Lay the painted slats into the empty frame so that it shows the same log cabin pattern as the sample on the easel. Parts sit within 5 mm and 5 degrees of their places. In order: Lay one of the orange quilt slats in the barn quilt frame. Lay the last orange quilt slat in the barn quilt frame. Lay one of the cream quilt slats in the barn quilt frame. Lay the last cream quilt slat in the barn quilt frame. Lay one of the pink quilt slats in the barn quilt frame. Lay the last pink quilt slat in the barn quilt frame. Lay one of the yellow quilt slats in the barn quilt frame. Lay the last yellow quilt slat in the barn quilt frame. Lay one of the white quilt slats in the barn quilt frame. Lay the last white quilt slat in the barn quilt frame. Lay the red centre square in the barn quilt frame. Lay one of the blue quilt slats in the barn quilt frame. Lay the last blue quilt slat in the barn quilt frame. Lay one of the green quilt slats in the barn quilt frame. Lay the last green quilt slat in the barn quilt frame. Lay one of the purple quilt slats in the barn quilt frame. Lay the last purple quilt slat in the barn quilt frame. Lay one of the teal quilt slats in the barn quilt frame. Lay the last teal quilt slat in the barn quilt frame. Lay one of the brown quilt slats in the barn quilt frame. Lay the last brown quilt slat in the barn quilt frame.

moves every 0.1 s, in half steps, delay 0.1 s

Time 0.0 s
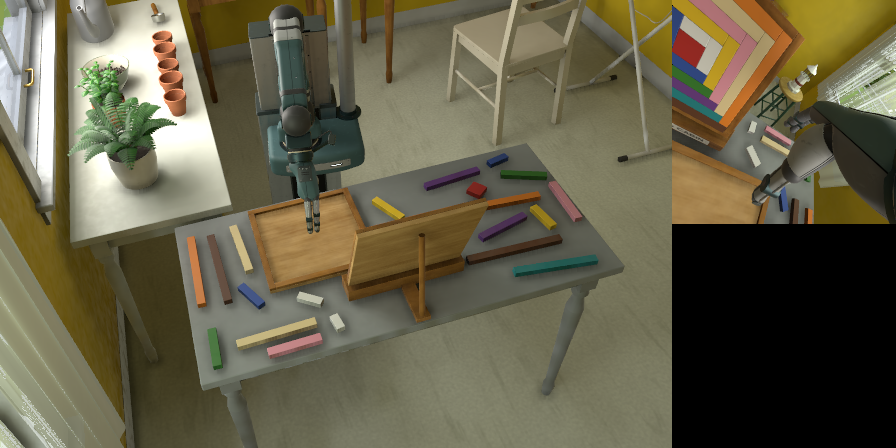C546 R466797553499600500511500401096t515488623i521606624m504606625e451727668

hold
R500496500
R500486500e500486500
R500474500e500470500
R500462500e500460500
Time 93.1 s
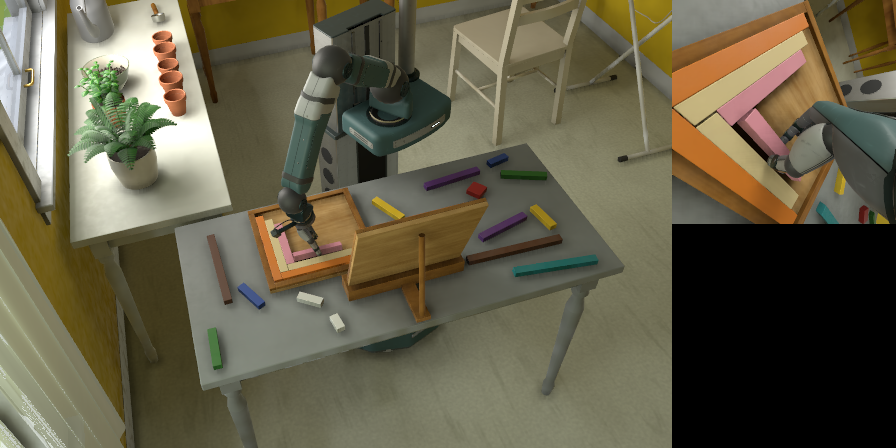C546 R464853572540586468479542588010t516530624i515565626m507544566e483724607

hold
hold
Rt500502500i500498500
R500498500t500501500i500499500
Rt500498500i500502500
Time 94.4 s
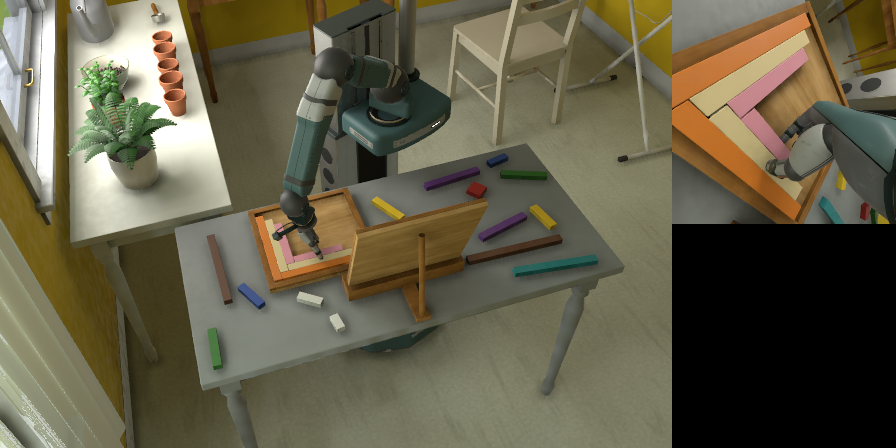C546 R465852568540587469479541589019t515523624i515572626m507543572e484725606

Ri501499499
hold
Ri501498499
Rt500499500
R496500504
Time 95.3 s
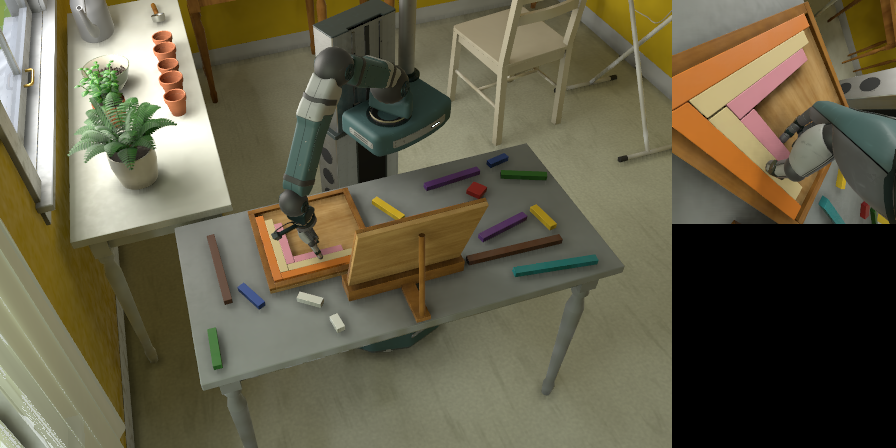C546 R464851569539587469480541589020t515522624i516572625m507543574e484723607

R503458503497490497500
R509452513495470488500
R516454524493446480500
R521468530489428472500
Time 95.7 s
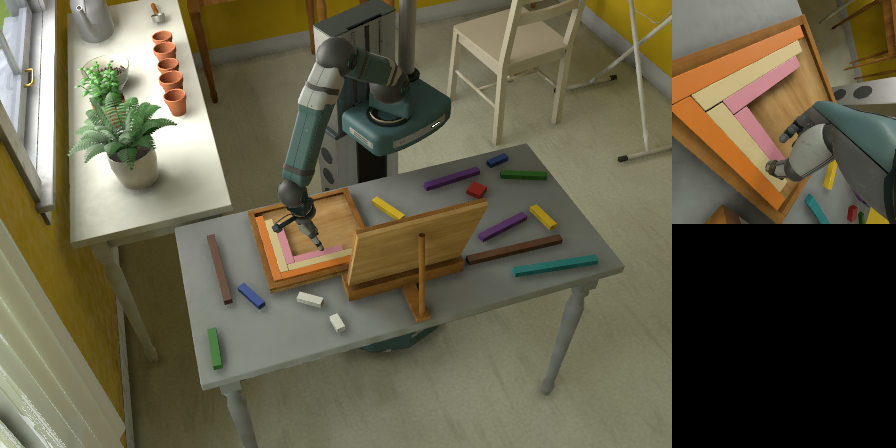C546 R466843570546584472472544585020t515522624i516571626m507543574e486719610

R525486534486416467500
R528496534484412464500
R529502533484412464500
R531504532484412464500
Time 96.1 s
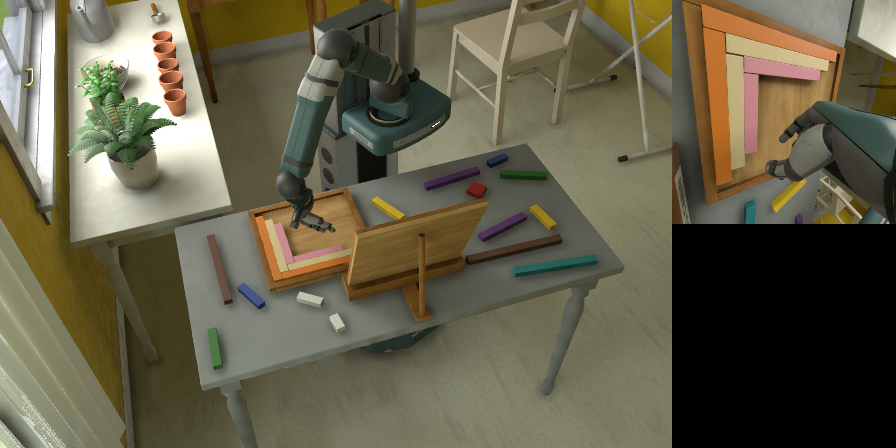C546 R473838579575566506439565546020t515522624i516571626m507543574e486717613

R532504530481412463500
R532502530481412463500
R535502530482412462500
R535502530485414462500
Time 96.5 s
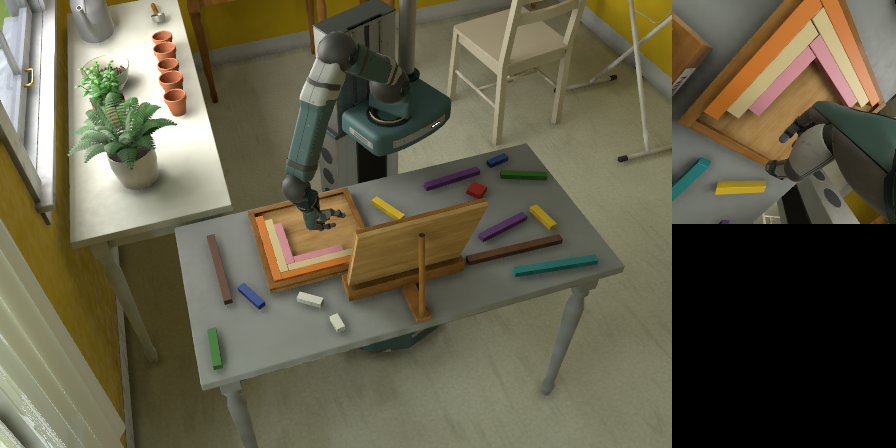C546 R480838587574550545443582501020t515522624i516571626m507543574e487717611

R537502529484414461500
R536504532484412461500
R538504533484414461500
R538502533485414459500
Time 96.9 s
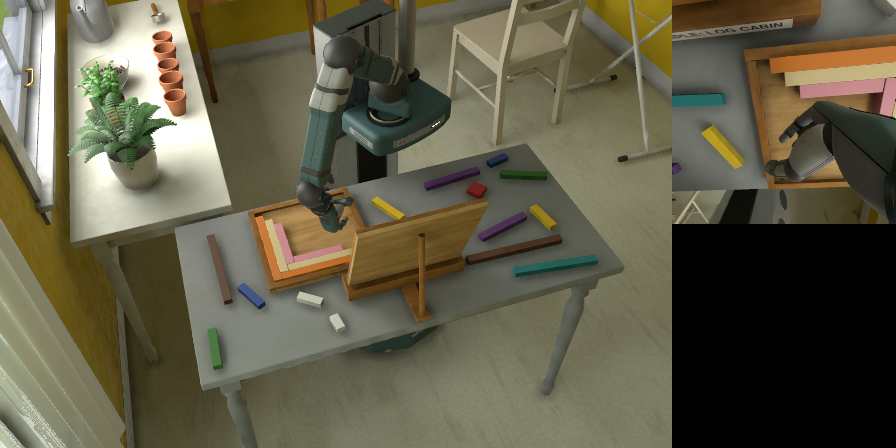C546 R488839596538540583489592461020t515522624i516571626m507543574e492718608

R538502533487414458500
R538504536490414458500
R537504539490416458500
R536504540491416457500
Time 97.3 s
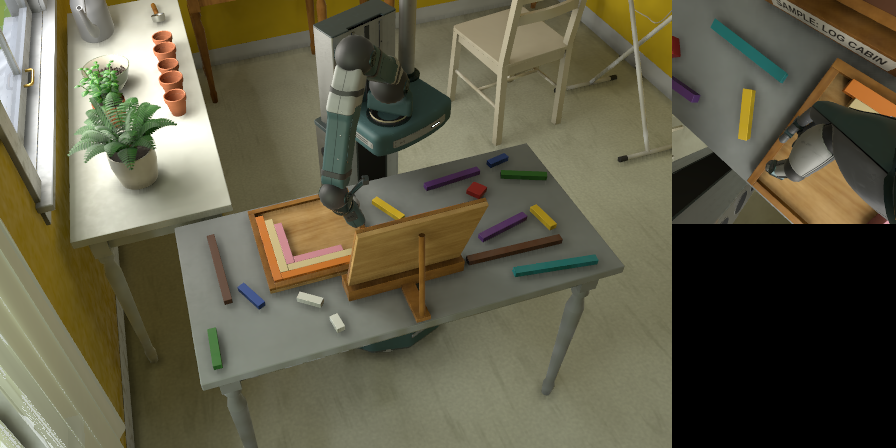C546 R494839602497542591537584462020t515522624i516571626m507543574e498717606

R534504542493414456500
R533506540493416453500
R532508541494416454500
R530508546496416453500
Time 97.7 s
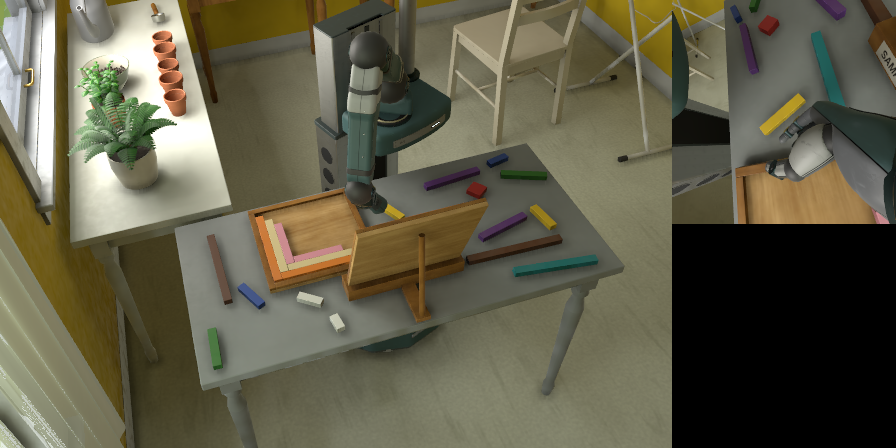C546 R501841611459556572578563496020t515522624i516571626m507543574e507715605

R529510544497418452500
R526512544499418450500
R524512542501420451500
R521512535502434458500
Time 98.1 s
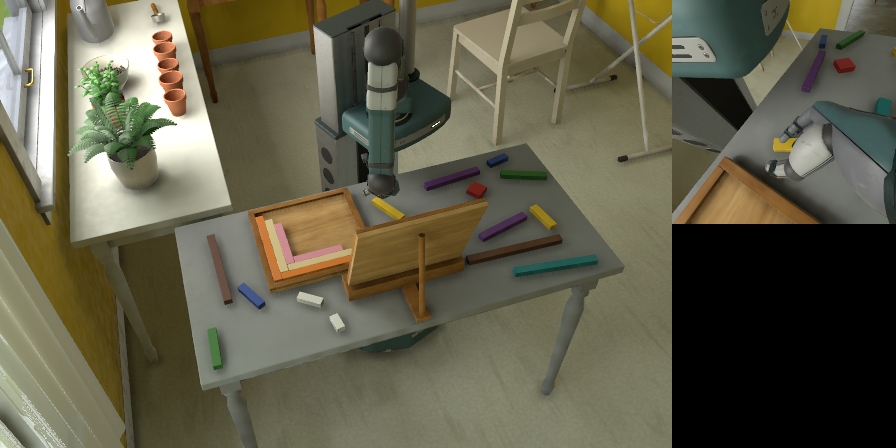C546 R508845620448578535579529554020t515522624i516571626m507543574e517712606

R514512525502452469500
R505516514501474483500
R501524504
R499534501501500499500
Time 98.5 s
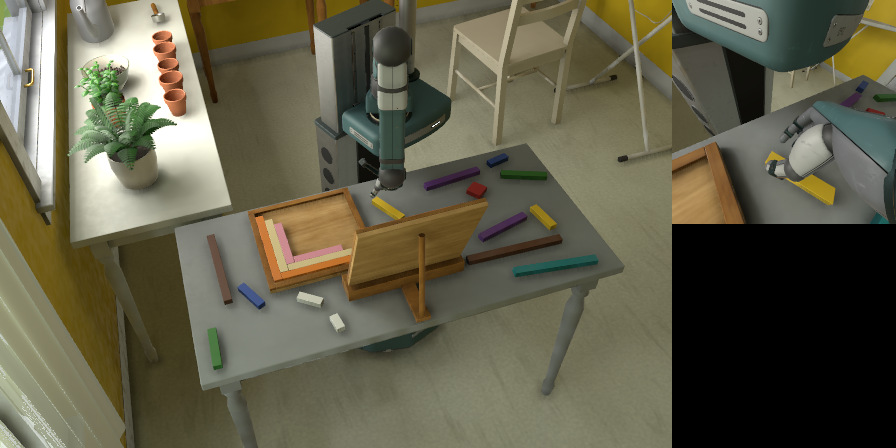C546 R511848624455587521563514576020t515522624i516571626m507543574e519713605

R499542499
R499536499
R500526500
R500514500
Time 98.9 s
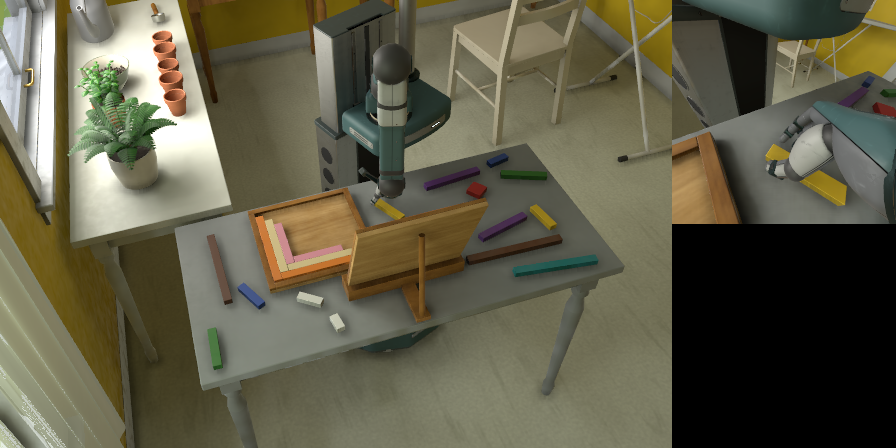C546 R511856624456587522563513576020t515522624i516571626m507543574e519720598

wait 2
Ri499500500
hold
Rt501505500i500494500
R499502499500502500500t500505500
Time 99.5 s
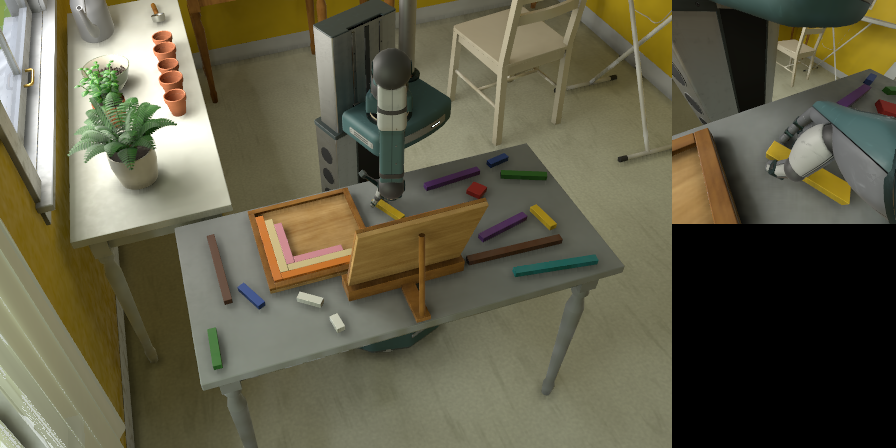C546 R511858624456587521563513576019t515523624i515571626m507543574e519722597

R497502497t500505500i500493500
Rt500505500i500494500
Rt500504500i500494500
Rt500501499i500497499
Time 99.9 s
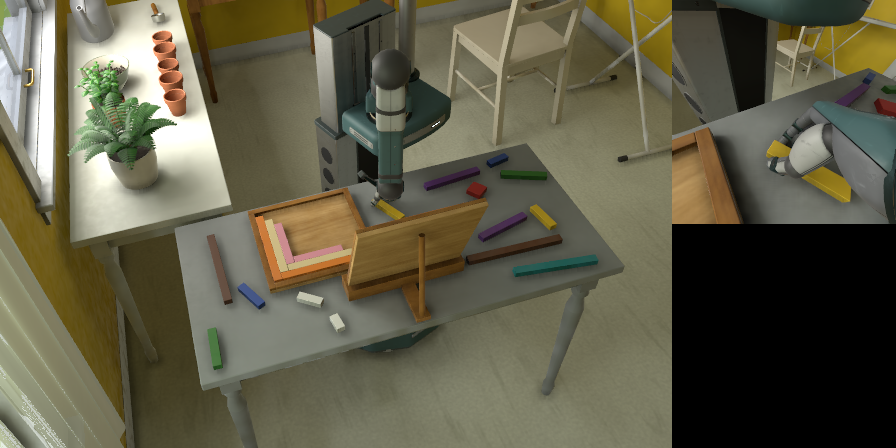C546 R511858624456587522564513576011t515528625i515564626m507543574e518722597

R500500500t501511497i502488496m500500499
Rt502522493i504478492m500500497
Rt502522493
Rt501513496i501488496m500500497
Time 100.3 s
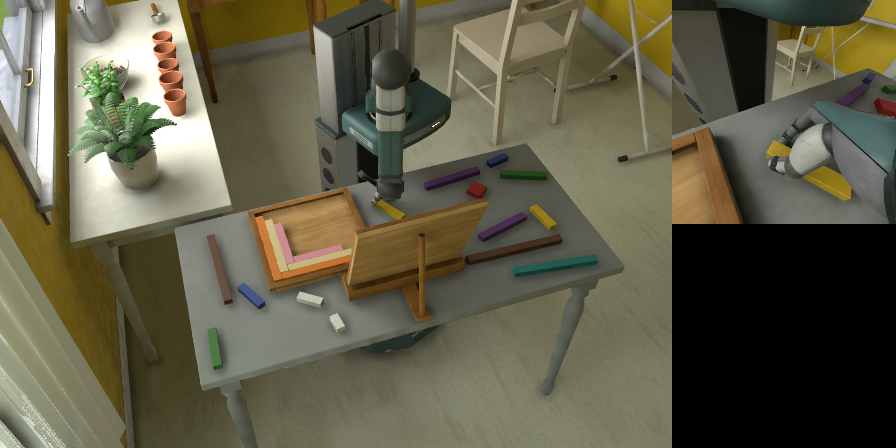C546 R511858624456587522564513576009t515529624i517562626m507544572e518722597

R500498500t501512497m500500497
R500492500i501488496m500500497
R500486497500504503500t502512497m500500497
R500480492500510508500
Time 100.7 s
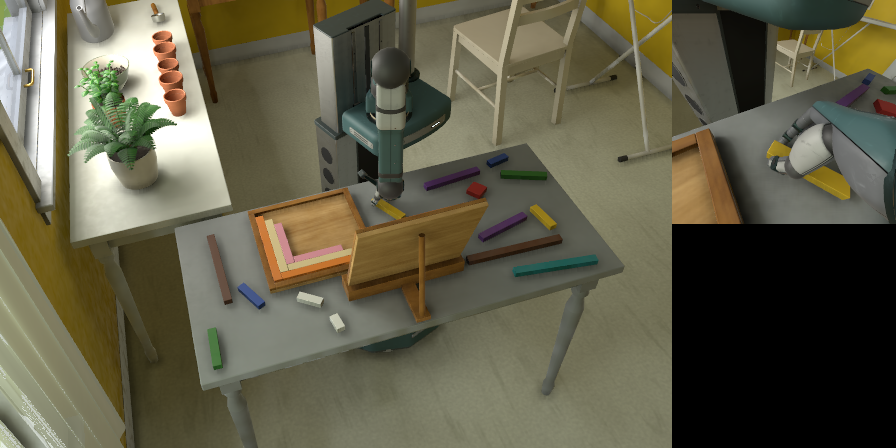C546 R511857624456587522564514576009t515529624i515563625m507544569e518721597

R500476482498522518500m500500497
R493472468495542531500
R476460458495558534500
R450444450491566529500t502514496i502486495m500500497
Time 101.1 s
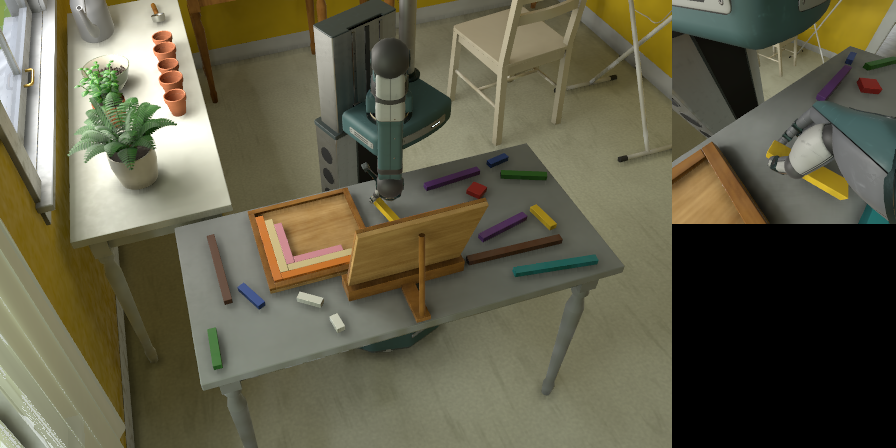C546 R509850619448579532577528558009t515529624i516563625m507544566e518717601

R425438455485556516500
R403444466477534499500t502517495i502484494m500501498
R390456472471510488500t502519494i503481493
R385470476468492485500t503522493i504479492
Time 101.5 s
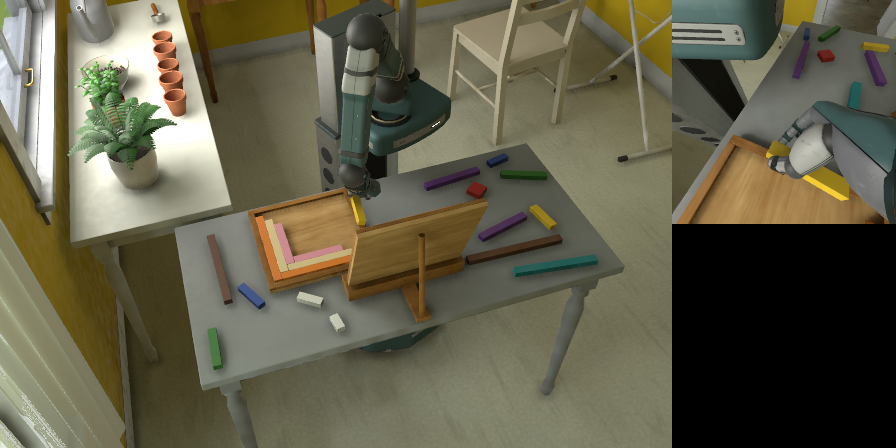C546 R487837610457583536590537523009t515529624i515562625m507544563e501706619

R385488476468480488500t503525491i504476490
R387502472469476493500t503527490i504474489
R392516463475478499500
R396530453480486502500
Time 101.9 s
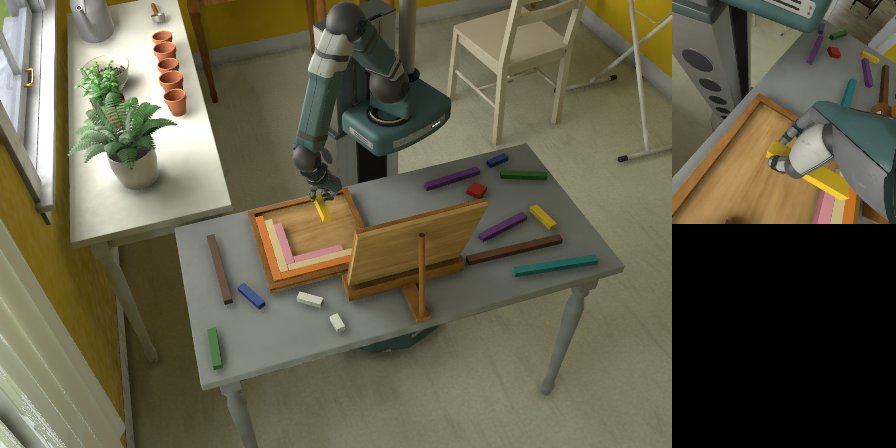C546 R463836605460591513590536526009t515530624i516562625m507545563e492705625

R414536451486492505500
R437534457491498505500
R465526470496502504500
R487514485
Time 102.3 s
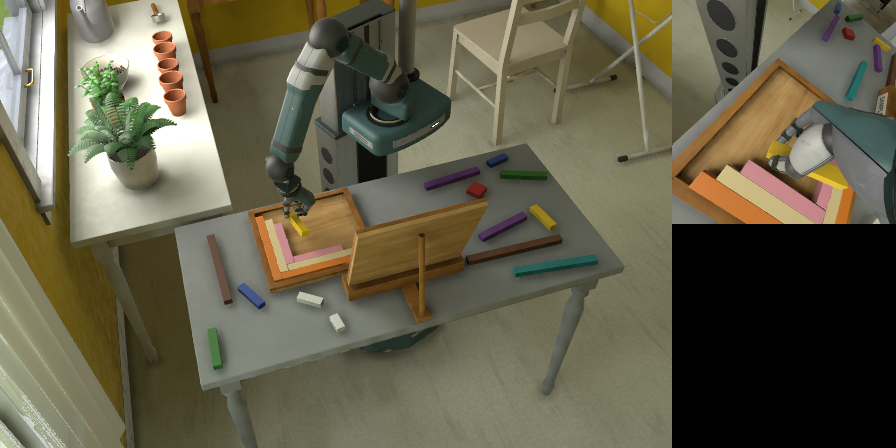C546 R445844596457590504588540526008t514530624i518562625m507545563e480714621

Rt505523492i502476490m500501499
Rt505515496i500483494
Rt505510497i498488496
R504504499500504503500i496487495
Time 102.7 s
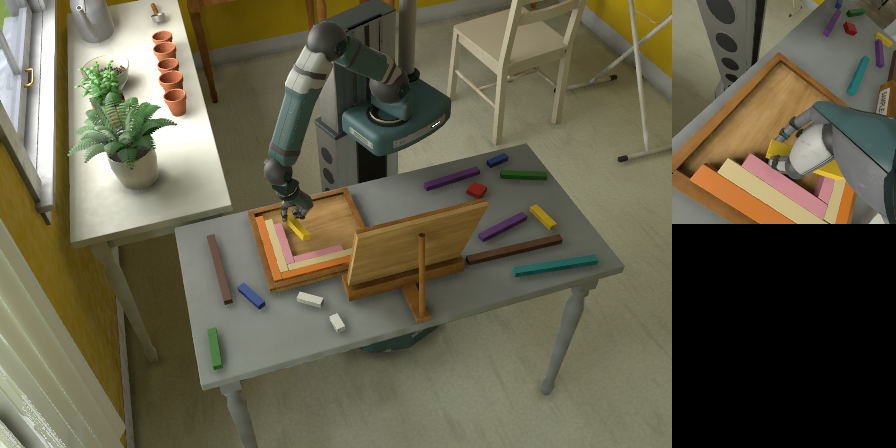C546 R445844595457590504588541526010t515529624i517563626m507546562e480715620

R509510498501510504500i500488496
R512520495503514503500t501512497
R510532494504518504500
R509536495503516503500
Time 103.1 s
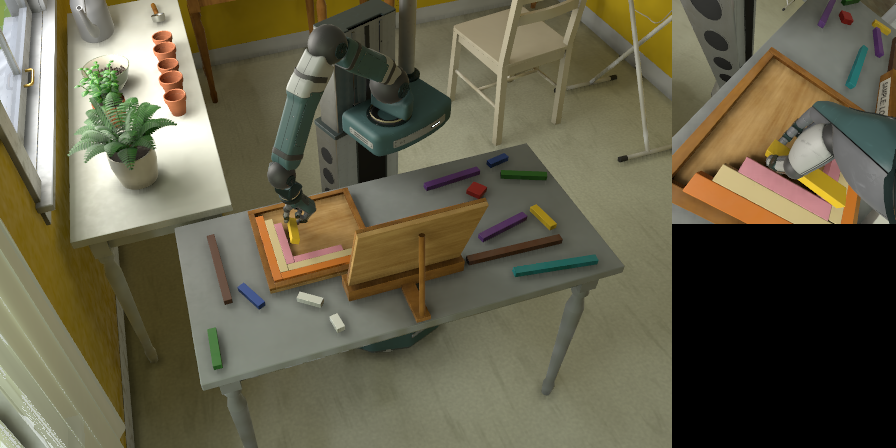C546 R447847594455589509588543519010t518529624i515562625m507546562e480716618

R504530496
R500520497500500500500
R499508499
R499502499
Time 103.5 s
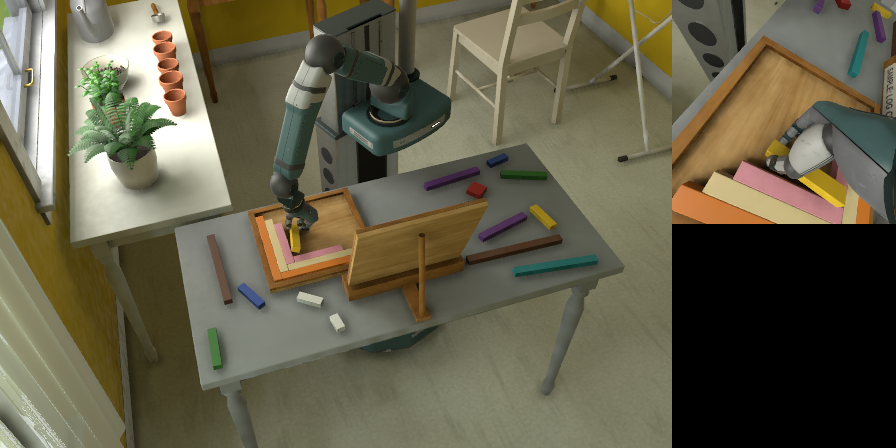C546 R448853593455588512589544515010t517529624i515562625m507546562e478720615

hold
hold
hold
hold
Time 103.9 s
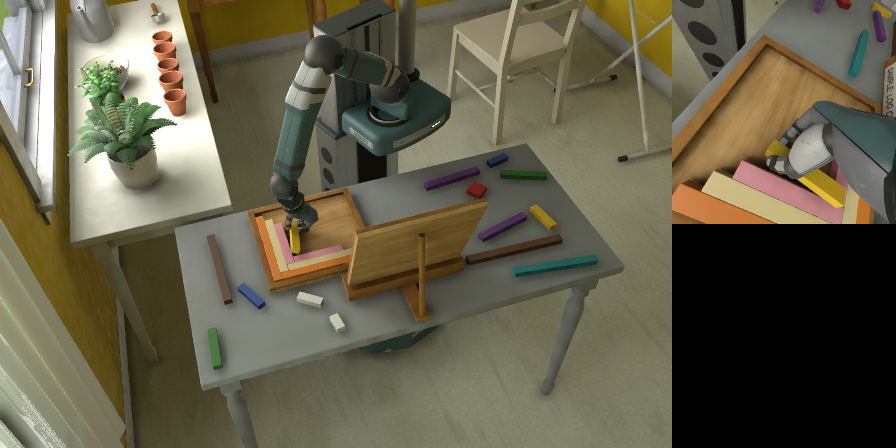C546 R447853593455588512589544515010t517529624i515562625m507546562e478721614

Rt499512497
hold
hold
R500494503
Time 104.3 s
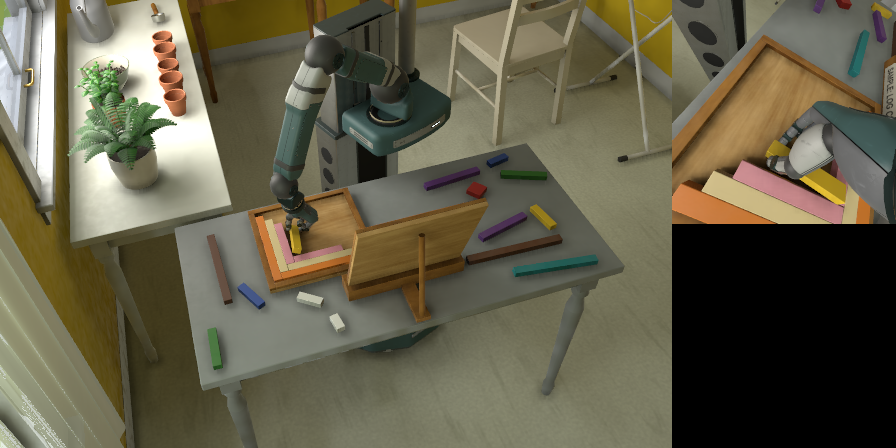C546 R447853593455588512589544515010t516529624i515562625m507546562e478721614

R500488503
R503482503
R503478503
R503478503
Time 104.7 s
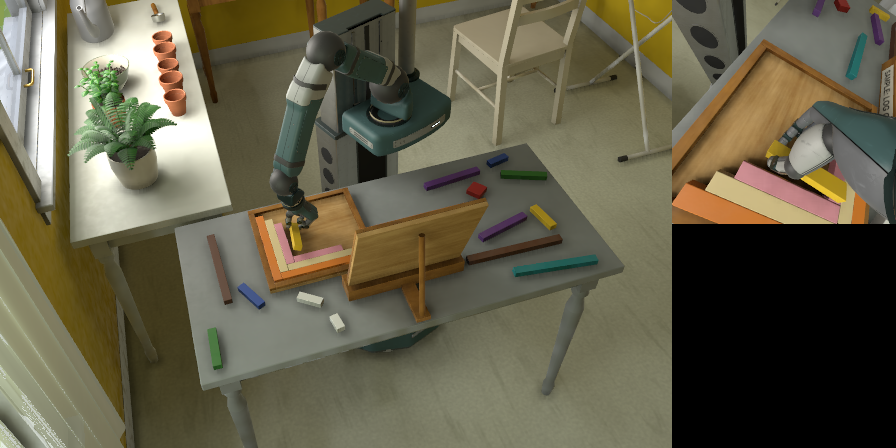C546 R448850594454588512589544515010t516529624i515562625m507546562e480718616

R501482501
R500490500
hold
hold
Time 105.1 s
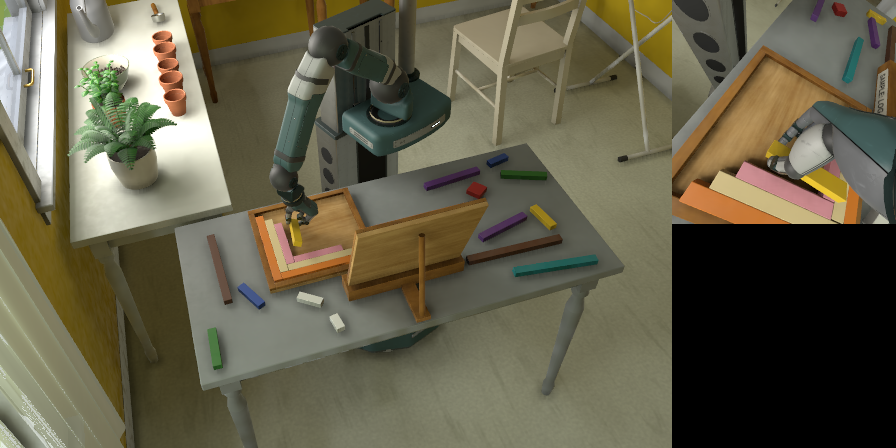C546 R448847594455588512589544515010t516529624i515562625m507546562e481716617

R497502508506500495500
R492506515509500489500
R491518514508500491500
R494526505506502495500
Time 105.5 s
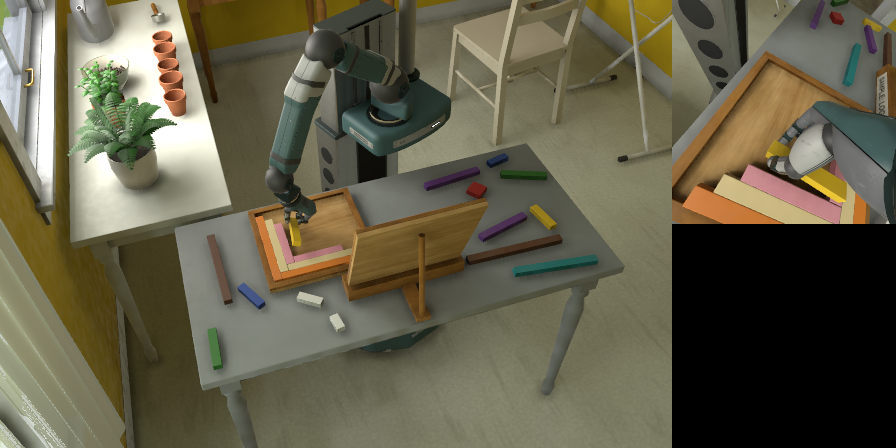C546 R447848596459590516591539517010t516529624i515562625m507546562e479718617

R499524493
R502518482
R502510482501500501500
R501504489
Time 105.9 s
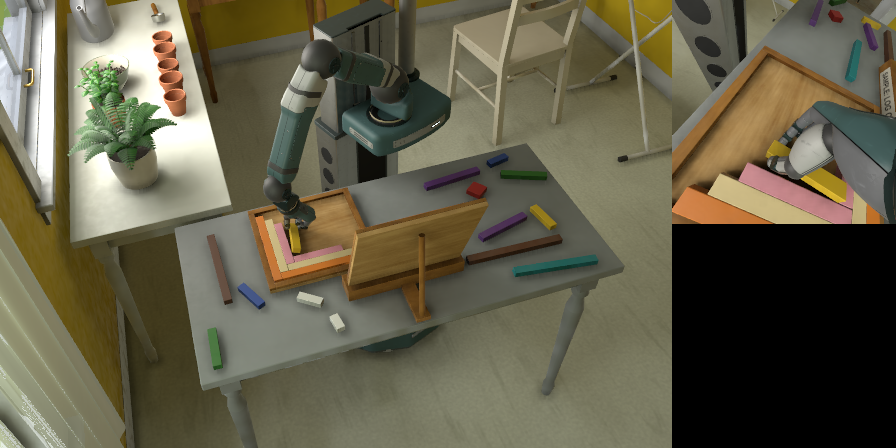C546 R447853594460590519591537517010t516529624i515562625m507546562e476724613

hold
hold
R500496500
R501490501
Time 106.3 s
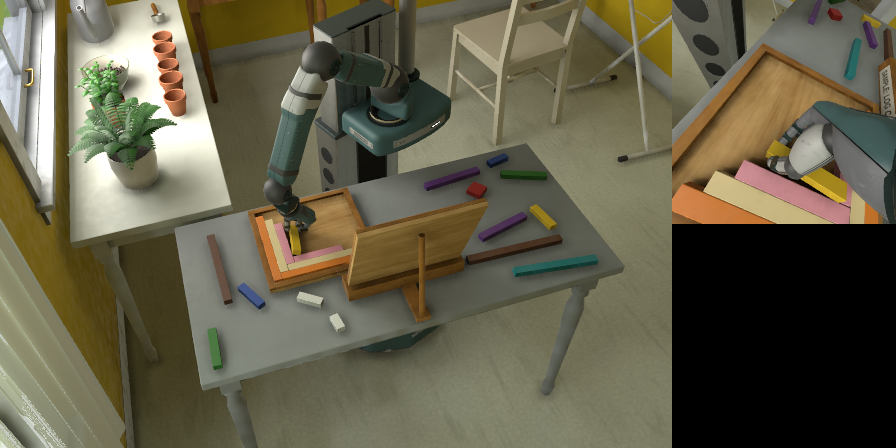C546 R447853593460590519591537517010t515529624i515562625m507546562e476724613

R503482503
R503476503
R503478503
R500482503
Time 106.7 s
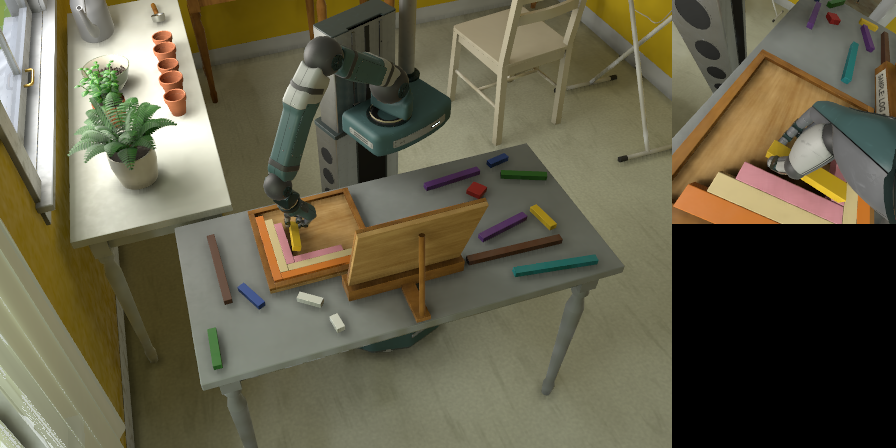C546 R447849594460590519591537517010t515529624i515562625m507546562e477721614

R499490501
hold
hold
R498502507499496499500
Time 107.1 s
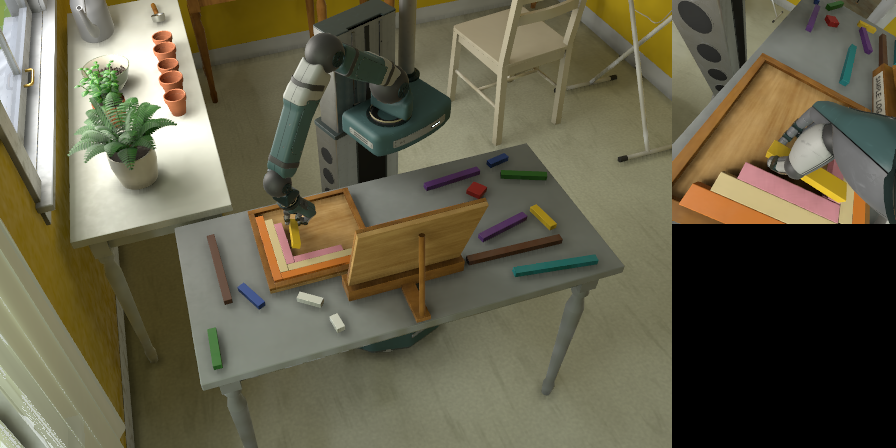C546 R447848594460590519591537517010t515529624i515562625m507546562e478720615

R496504517497494497500
R495514515497496497500
R497526508499498499500
R499526493500498500500
